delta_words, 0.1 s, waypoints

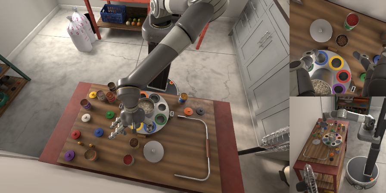R -59 678 186, 3 95 -30, -100 0 -10, 103, tips 0 -69 176, 30 125 157, 0 57 178, -30 124 157. Base. Camera 834, -1 87 50, 100 2 0

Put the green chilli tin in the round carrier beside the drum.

R left 15 down 8 near 43 ccw 2 close 17t500509500i500500500m500492500r500500500 B501500500
